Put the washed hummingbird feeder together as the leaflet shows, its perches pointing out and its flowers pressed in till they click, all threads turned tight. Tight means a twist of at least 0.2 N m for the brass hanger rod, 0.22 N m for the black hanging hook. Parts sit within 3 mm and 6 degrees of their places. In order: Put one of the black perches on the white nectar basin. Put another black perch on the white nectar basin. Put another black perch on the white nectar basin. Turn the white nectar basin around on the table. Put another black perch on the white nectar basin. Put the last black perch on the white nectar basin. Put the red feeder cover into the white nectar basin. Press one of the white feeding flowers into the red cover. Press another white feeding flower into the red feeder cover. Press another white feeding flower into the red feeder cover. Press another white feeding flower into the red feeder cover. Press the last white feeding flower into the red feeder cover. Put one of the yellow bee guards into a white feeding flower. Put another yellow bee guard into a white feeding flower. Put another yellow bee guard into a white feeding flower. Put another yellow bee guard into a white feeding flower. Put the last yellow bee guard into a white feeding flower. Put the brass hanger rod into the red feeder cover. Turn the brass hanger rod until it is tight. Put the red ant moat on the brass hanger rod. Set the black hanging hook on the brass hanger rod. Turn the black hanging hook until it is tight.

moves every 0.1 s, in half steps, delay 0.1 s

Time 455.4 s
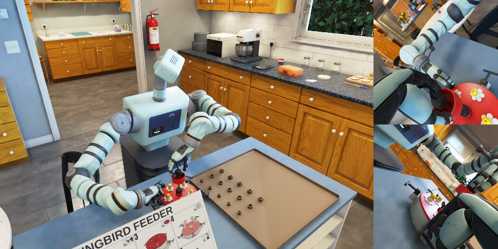C527 R472677438530591530564458564000t518537568i515540604m505537563e391660453 L492650449501600501564498577038t512486604i520435605m506435605e554627518

L498498503499388502500e482438497
L500496503499386502500
L500496503499386502500
L500496503500386500500
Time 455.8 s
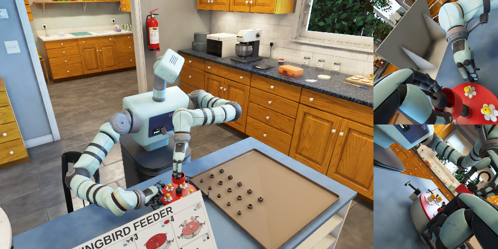C527 R472677438530591530564458564000t518537568i515540604m505537563e391660453 L492650449500600501483499599038t512486604i520435605m506435605e546611517

L500496503500386500500
L499494504498404499500
L499492504500448497500
hold
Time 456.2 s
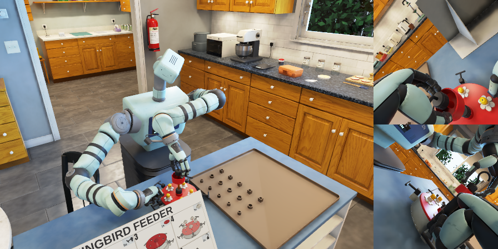C527 R472677437530591530564458564000t518537568i515540604m505537563e392660453 L492650449500600500420500561038t512486604i520435605m506435605e528599515

L502498504500498500500
hold
hold
hold
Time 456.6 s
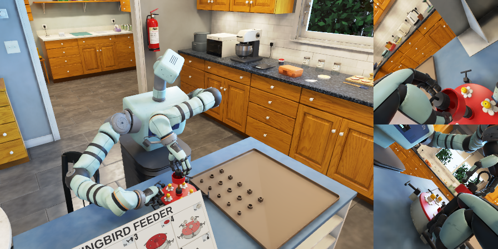C527 R472677438530591530564458564000t518537568i515540604m505537563e392660453 L492650449500600500419500558038t512486604i520435605m506435605e527599515

hold
L499496504
hold
hold
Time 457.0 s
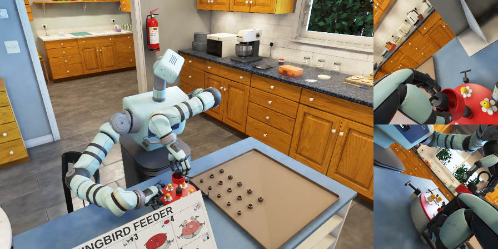C527 R472677438530591530564458564000t518537568i515540604m505537563e392660453 L492650449500600500419500558038t512486604i520435605m506435605e527599515

L502498501
L504496498
L503496500
hold
hold
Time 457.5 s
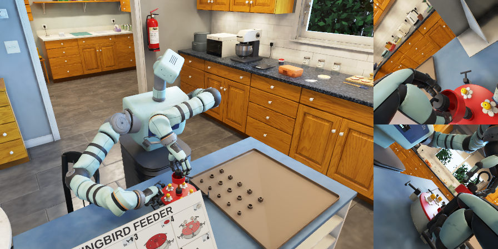C527 R472677438530591530564458564000t518537568i515540604m505537563e392660453 L492650448500600500419500558038t512486604i520435605m506435605e527600515

hold
hold
L502496504
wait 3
Lt501495500i500505500m500505500
hold
Lt500495500m500505500
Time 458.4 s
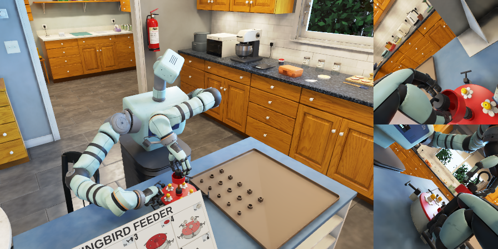C527 R472677438530591530564458564000t518537568i515540604m505537563e392660453 L493650448500600500419500558032t513483604i520439605m506439605e527599515

Lt500496500i500504500m500505500
Lt500496500i500504500m500505500
Lt500496500i500504500m500505500
Lt500501500i500504500m500505500
